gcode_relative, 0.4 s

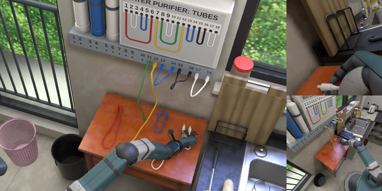R 793 -310 10, 88 22 -42, 24 -97 -2, 9, tips 15 30 124, 15 64 125, 7 44 65. Base. Camera -333 -455 1649, 59 22 -78, 40 -91 4

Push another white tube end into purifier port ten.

G91 G1 X4.4 Y2.9 Z0.9 A0.0 B0.0 C0.0 S10.5
M100 (index) 0.4 1.1 0.2
